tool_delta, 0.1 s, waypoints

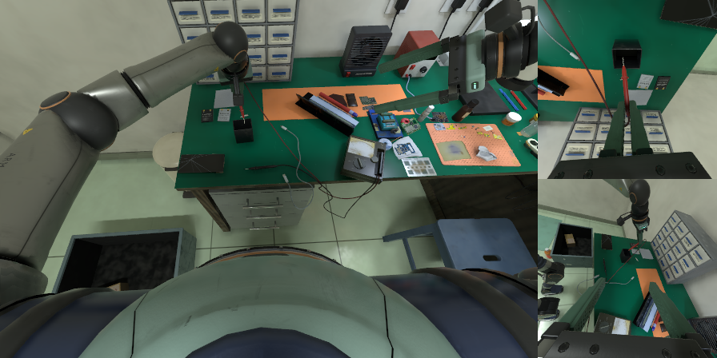R 225 283 349, -71 62 33, 19 -27 94, 80. L -93 438 522, -9 88 47, -97 3 -23, 8. Camera 605, 0 89 46, 100 0 0

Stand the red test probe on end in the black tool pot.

L531492517499481500492
